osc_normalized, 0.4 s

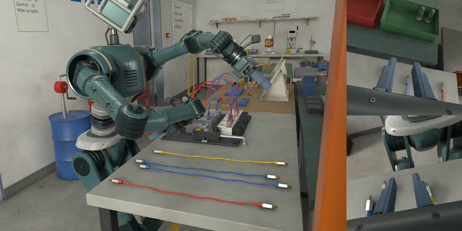R 236 -103 92, -83 -1 -56, -2 100 0, 28. L 653 -94 303, 74 -2 -68, -1 -100 1, 28. Base. Camera 709 -1109 469, -35 90 -26, 94 35 -3

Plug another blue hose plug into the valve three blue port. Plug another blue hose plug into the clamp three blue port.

[0.000, 0.000, 0.000, 0.000, 0.000, 0.000, 0.49, 0.000, 0.000, 0.000, 0.000, 0.000, 0.000, 0.49, -0.002, -0.298, -0.009]
